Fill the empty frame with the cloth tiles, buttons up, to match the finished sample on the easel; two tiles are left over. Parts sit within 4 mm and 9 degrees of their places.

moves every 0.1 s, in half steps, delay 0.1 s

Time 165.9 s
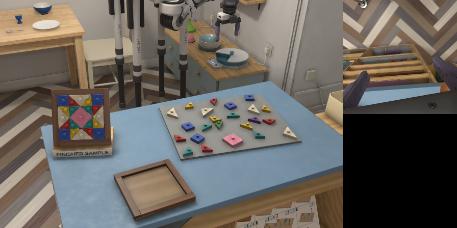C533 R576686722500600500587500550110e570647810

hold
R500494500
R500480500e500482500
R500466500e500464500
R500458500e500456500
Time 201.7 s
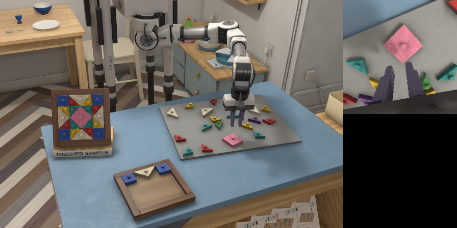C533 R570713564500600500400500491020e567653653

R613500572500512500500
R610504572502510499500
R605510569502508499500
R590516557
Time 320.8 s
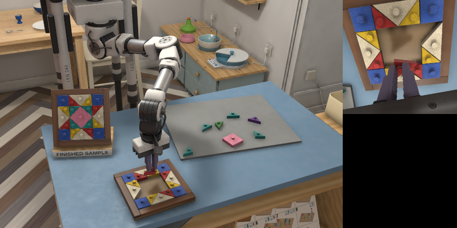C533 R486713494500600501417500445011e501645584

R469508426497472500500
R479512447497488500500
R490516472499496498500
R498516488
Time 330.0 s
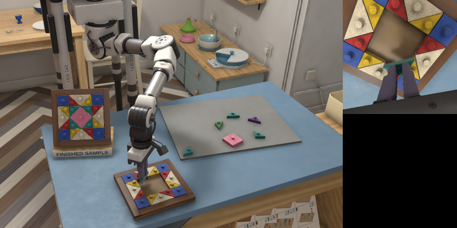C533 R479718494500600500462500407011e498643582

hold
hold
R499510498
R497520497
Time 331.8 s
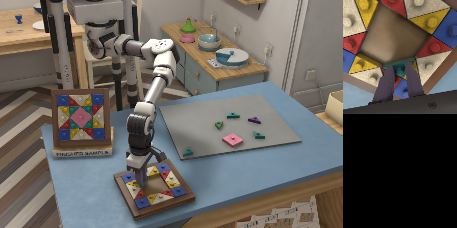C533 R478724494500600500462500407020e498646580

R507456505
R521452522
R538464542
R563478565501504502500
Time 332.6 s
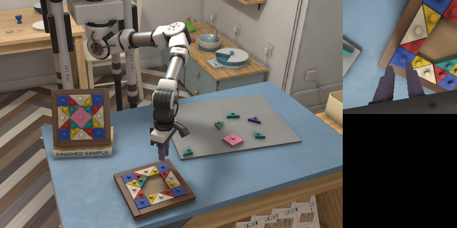C533 R502713518500600499458499409020e512638607

R587500591503504500500
R576510578503504500500
R557522559
R534528534500502500500
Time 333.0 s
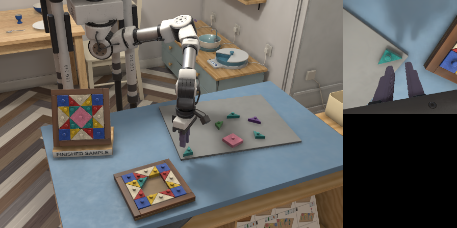C533 R517715534500600500456500410020e516637621

R516528516
R504516505
hold
R500500500
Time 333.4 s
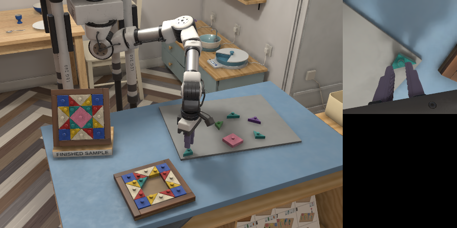C533 R520719537500600500455500411020e518640626

hold
R499502498
R497512497
R496522498
R496524498
R499520498
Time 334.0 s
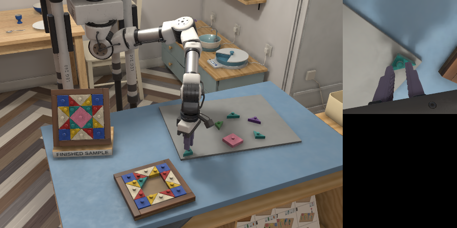C533 R520722537500600500455500411020e518641625

R500512500
R500504500
hold
R500500500500500500480
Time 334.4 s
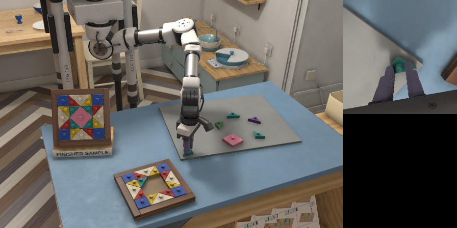C533 R520724537500600500455500411020e518642624

hold
hold
hold
hold
hold
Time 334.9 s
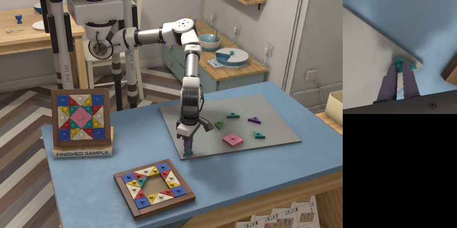C533 R520724537500600500455500411011e518642624

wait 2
R499478498
R498458494
R489452478
R481460456500498500500
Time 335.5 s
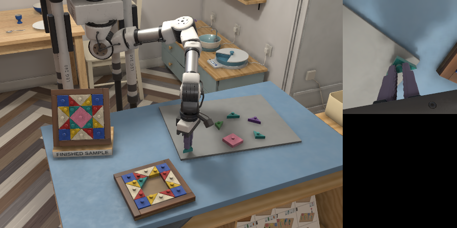C533 R519719536500600500455500411011e518640625

R468472428
R457482403500496500500
R449488389500494500500
R448490385
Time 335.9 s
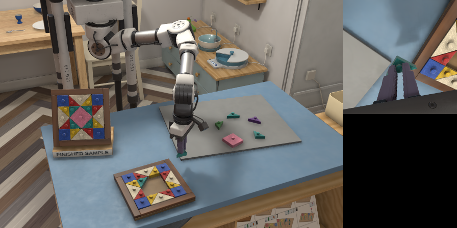C533 R511713519499600500458500409011e514639611

R449486389499496498500
R452486394499494498500
R459502411
R470518434
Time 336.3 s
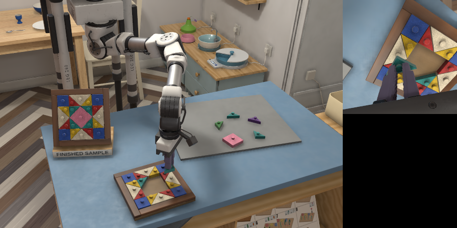C533 R500710495499600500461500408011e503642587

R485524460
R493524482
R498520494
R499516498
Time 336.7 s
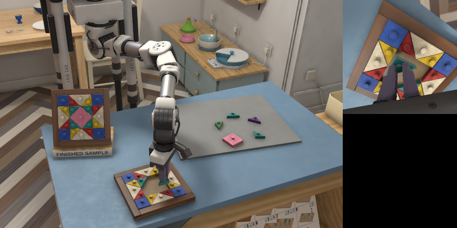C533 R497715488500600500461500408011e496647578

R500512500
hold
R501502502
hold
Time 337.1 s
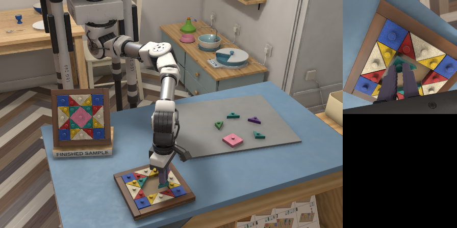C533 R497718487500600500461500408011e496648577

R500500500
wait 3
R499510498
R499520498500498500500
R499522498
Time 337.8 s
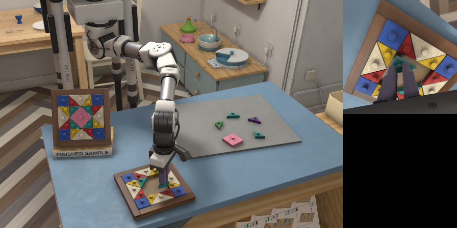C533 R497718487500600500461500408011e496649577

R500520500
R503516500
R506514498
R503510497
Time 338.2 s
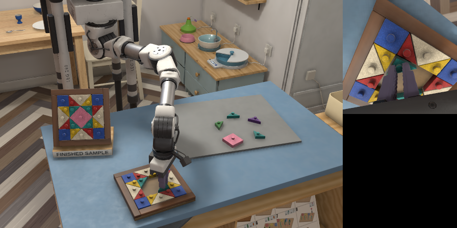C533 R497723487500600500462500408011e496652577

R502506499500500500510
R500502500500500500509
hold
hold
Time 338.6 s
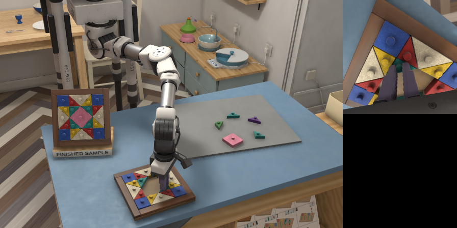C533 R497724487499600500462500408011e496652576

hold
hold
hold
hold
R503478503
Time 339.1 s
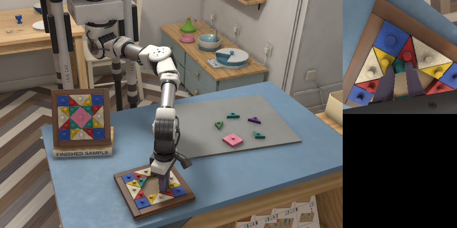C533 R497724487499600500462500408020e496652576

R506460510
R520458530500502500500
R535468554500506500500
R555478581500512500500
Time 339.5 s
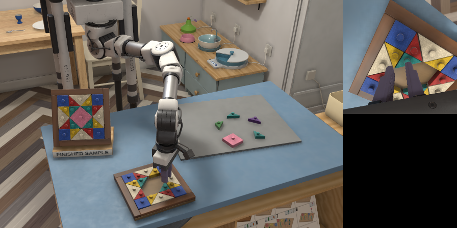C533 R500717492500600500461500408020e498648580

R566486601500522500500
R571492610501532502500
R571496613501538502500
R574498613501540502500
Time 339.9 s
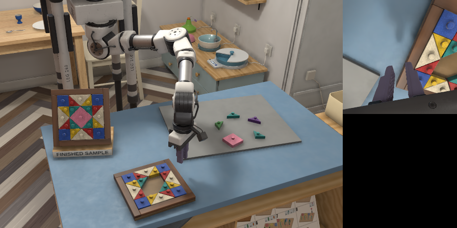C533 R515714513500600500444500417020e510642600

R574498613501542502500
R574498613501542502500
R573498611501542502500
R573498611500540500500
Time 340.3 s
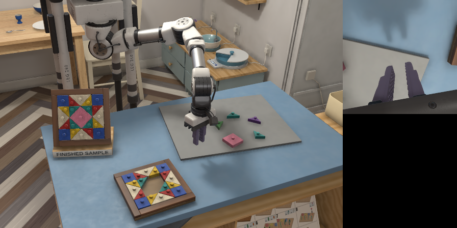C533 R531714538500600500421500439020e518641624

R573500611500540500500
R573498611503542500500
R571498610503542500500
R571500610500540500500
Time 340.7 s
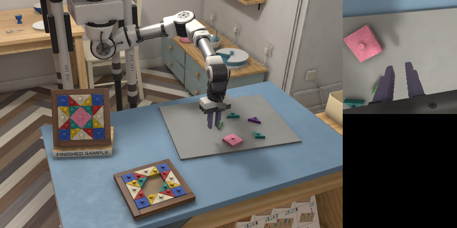C533 R547713562500600500406500466020e519641645

R573500611500540500500
R571504610501534502500
R568508602501526502500
R558516587500516500500
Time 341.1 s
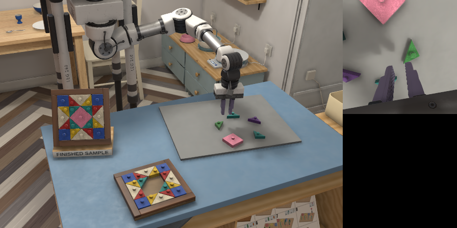C533 R562714586500600500400500492020e517643662

R545520569
R528524542502502499500
R514522520
R505514506
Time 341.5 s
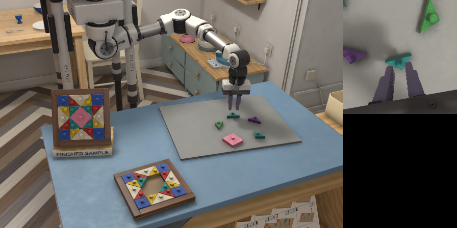C533 R571718599500600500400500498020e515647669

hold
hold
hold
R498514501
R497528500
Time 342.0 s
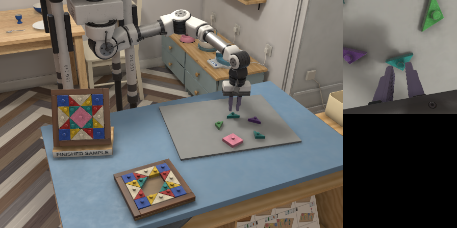C533 R571719599500600500400500498020e515647669

R497526500
R499516498
R500508500
hold
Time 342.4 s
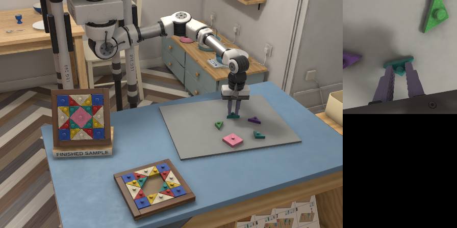C533 R571724600500600500400500498020e515650669

hold
R500500500500500500480
hold
hold
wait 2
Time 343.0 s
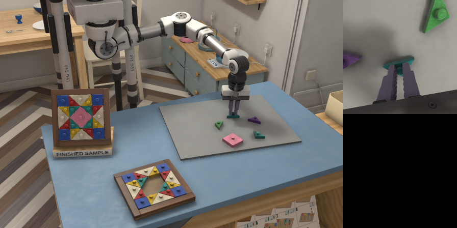C533 R571724600500600500400500498011e515650669

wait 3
R499478498
R495458494
R483454480
R469460460
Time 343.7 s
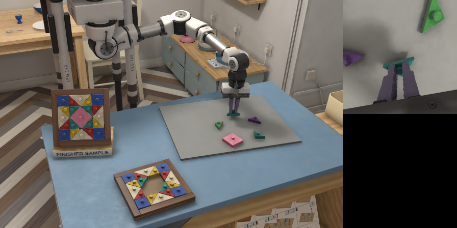C533 R570720599500600500400500498011e515648669

R450472435500504500500
R434482415500508500500
R425492404500510500500
R421496399498514501500
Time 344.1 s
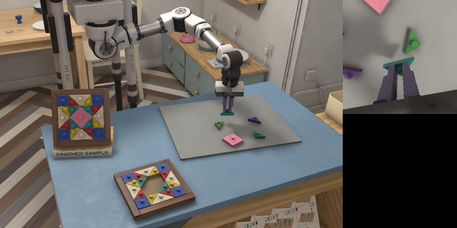C533 R560713586501600500400501501011e516643664

R421496399498516501500
R421498399500516500500
R421500399500514500500
R421500399500514500500
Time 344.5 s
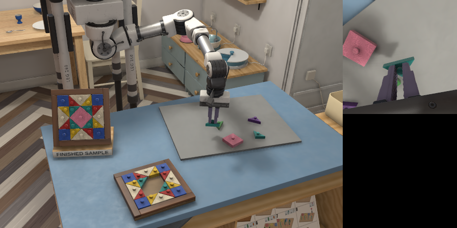C533 R543713564500600500401500512011e518642650

R421498399498516501500
R422498401498516501500
R422500401500516500500
R421500399500516500500
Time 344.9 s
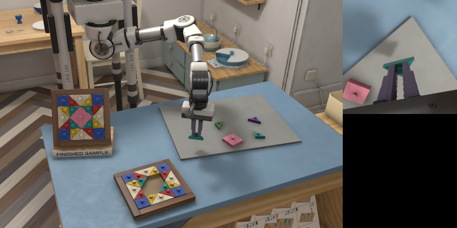C533 R523712539500600500403500524011e518642626

R421500399500516500500
R421500399497514500500
R423502403497512500500
R428504409500510500500
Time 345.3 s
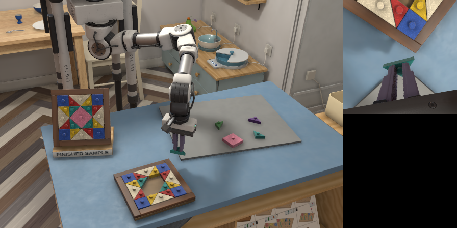C533 R508712520500600500406500534011e515644610

R440506422500506500500
R451508439
R468512459499502498500
R481514477
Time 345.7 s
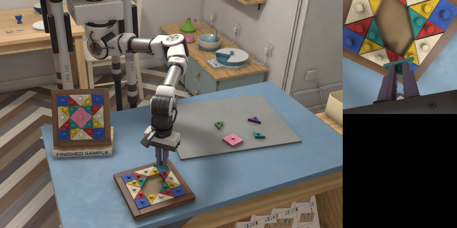C533 R494714503500600501408499539011e507646592

R491514489
R500512497
R500510500
R500506500
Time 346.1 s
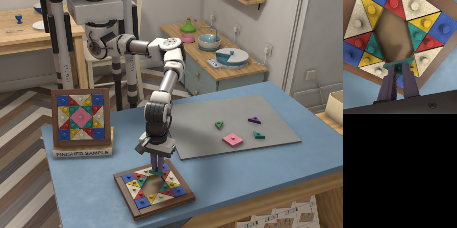C533 R492717500500600500408500539011e505648589

hold
hold
R498510501
R498520501
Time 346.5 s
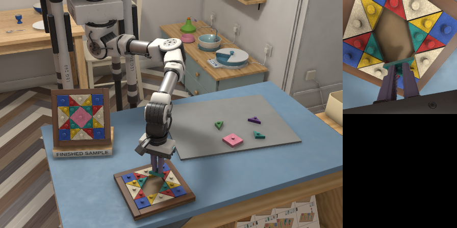C533 R492718500500600500408500539011e505648588

R498522501
R500520500
R501516502
R501512504
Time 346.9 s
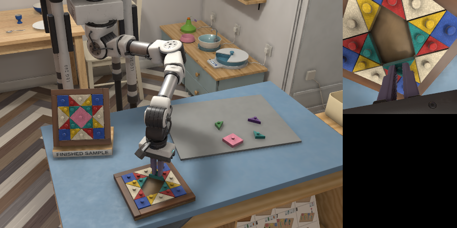C533 R491722500500600500408500539011e505651588

R501508504
R501506502500500500510
R501504502500500500509
R500502500
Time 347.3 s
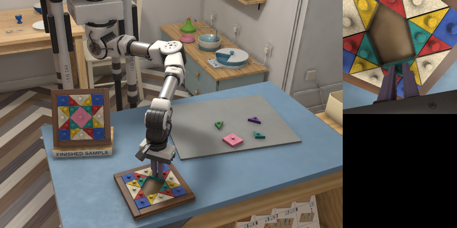C533 R492724500500600500408500539011e506651589

hold
hold
hold
hold
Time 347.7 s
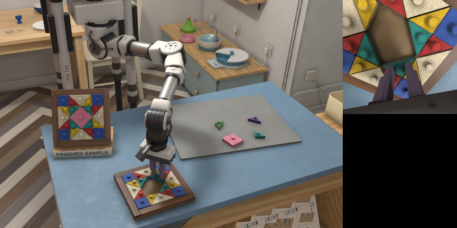C533 R492724500500600500408500539020e506652589

hold
R503480503
R509460505
R530456517
R552466534500502500500
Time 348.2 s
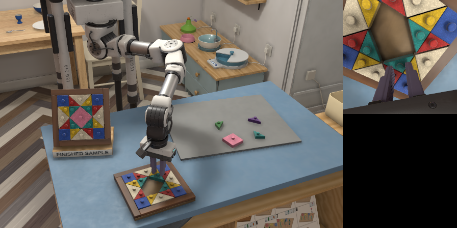C533 R493720501500600500408500539020e506649590

R579478551500506500500
R601486564501510502500
R609492570501514502500
R612496571500516500500
